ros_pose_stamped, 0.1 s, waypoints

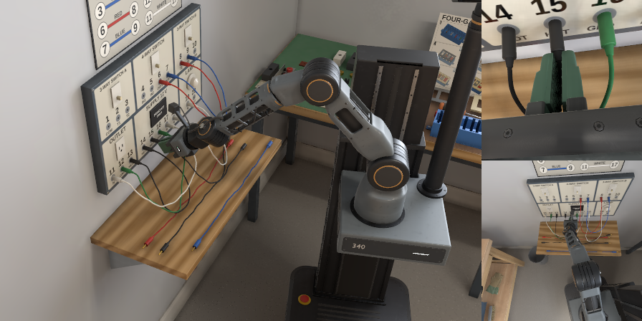R 10 -638 151, -25 -80 -54, -96 27 4, 6. Base. Camera 1389 -234 1213, -78 -10 -62, -15 99 3
pose: {position: {x: 0.0098, y: -0.6380, z: 0.1507}, orientation: {x: 0.538, y: -0.693, z: 0.274, w: 0.393}}
gripper: {position: 0.0058}
base: {forward: 0.0000, left: 0.0000, turn_left: 0.000}

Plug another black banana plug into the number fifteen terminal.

pose: {position: {x: 0.0104, y: -0.6345, z: 0.1506}, orientation: {x: 0.538, y: -0.692, z: 0.273, w: 0.395}}
gripper: {position: 0.0179}
